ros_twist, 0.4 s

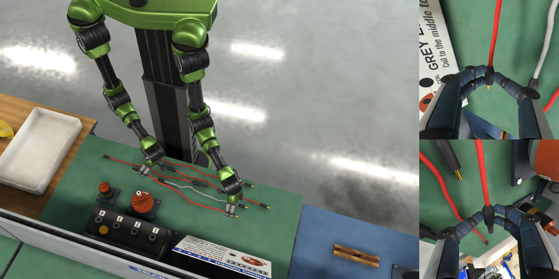R 345 28 66, 36 -40 -84, 89 -12 45, 15, tips 0 -17 144, 12 16 146, -12 15 146. L 416 523 64, 45 7 -89, -89 12 -44, 9, tips 0 14 144, 12 -12 146, -12 -12 146. Base. Camera 1087 631 1852, -50 -16 -85, -31 95 0

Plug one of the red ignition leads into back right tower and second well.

right_twist: {linear: {x: 0.032, y: -0.002, z: 0.090}, angular: {x: 0.34, y: -0.11, z: -0.07}}
right_gripper: {position: 0.000}
right_thumb: {thumb_x: 0.000, thumb_y: 0.000, thumb_z: 0.000}
right_index: {index_x: 0.000, index_y: 0.000, index_z: 0.000}
right_middle: {middle_x: 0.000, middle_y: 0.000, middle_z: 0.000}
left_twist: {linear: {x: 0.008, y: -0.028, z: 0.069}, angular: {x: -0.30, y: -0.18, z: 0.09}}
left_gripper: {position: 0.000}
left_thumb: {thumb_x: 0.000, thumb_y: 0.000, thumb_z: 0.000}
left_index: {index_x: 0.000, index_y: 0.000, index_z: 0.000}
left_middle: {middle_x: 0.000, middle_y: 0.000, middle_z: 0.000}
cmd_vel: {linear: {x: 0.000, y: 0.000}, angular: {z: 0.000}}
